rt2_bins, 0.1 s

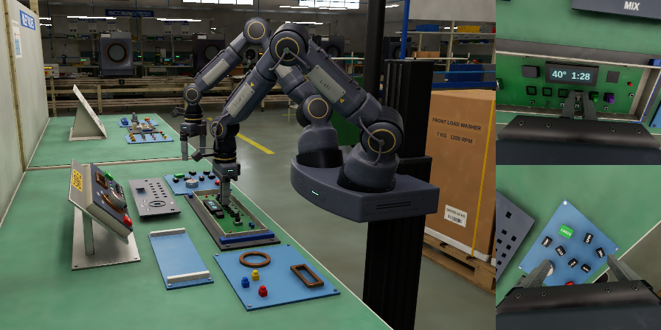R 446 -405 919, 0 0 -100, -70 -71 -1, 110. L 433 -38 856, 0 0 -100, 2 -100 0, 12. Base. Camera 795 1245 1302, -31 -92 -24, -95 32 1

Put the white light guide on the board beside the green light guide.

0 128 128 128 128 128 128 1 128 128 128 128 128 128 193 128 128 128
